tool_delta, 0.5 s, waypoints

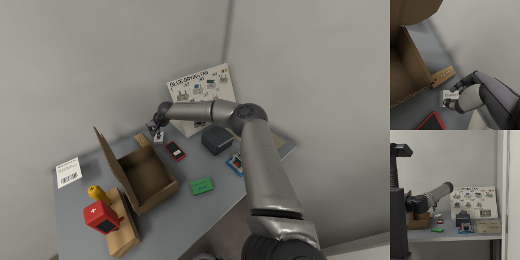R -185 505 479, 1 100 -3, -80 3 59, 9, tips 12 24 105, 13 54 105, 5 37 62, -8 34 55. Base. Head -27 44. Camera 594, 0 70 72, 100 0 0

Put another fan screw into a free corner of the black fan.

R527567531497499524501t500501500i500500500m500500499r500500500 B500500500
